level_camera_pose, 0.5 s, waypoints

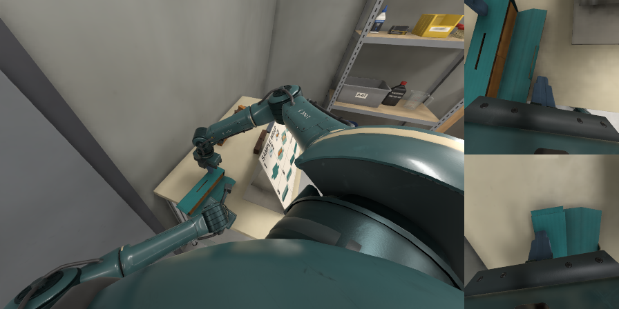R -99 551 464, 4 99 10, 88 1 -47, 0. L -39 581 290, 4 84 54, 83 28 -49, 0. Base. Head -42 44. Camera 604, 0 69 72, 100 0 0
R475638366504599510588501453000 L490645323504584554583528451000 B500500500 E500500

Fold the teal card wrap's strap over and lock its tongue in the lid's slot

R476640366505599510588500453000 L487646324504584553583527451000
